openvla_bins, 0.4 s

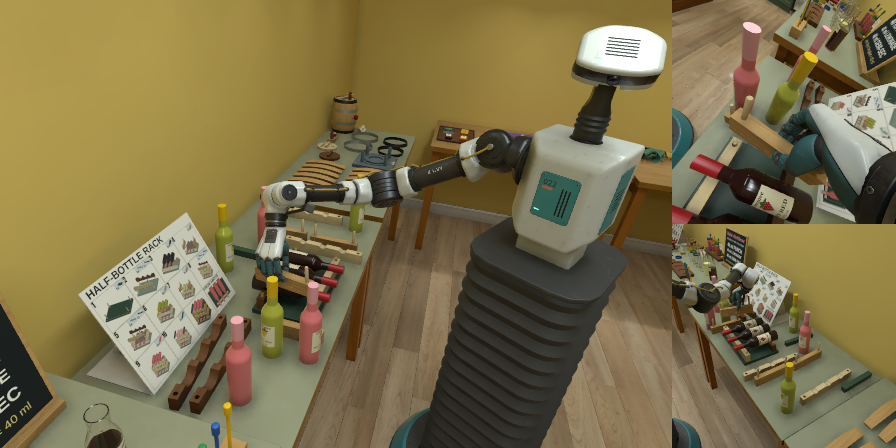R -150 143 1245, 16 85 49, -29 52 -80, 18, tips 16 30 124, 21 64 125, 4 62 126, -12 60 122, -28 59 109. Base. Camera 902, 7 -87 -48

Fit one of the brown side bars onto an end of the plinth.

130 150 146 112 96 120 10 128 128 128 128 128 128 128 128 128 128 128 128 128 128 128 128 128 128
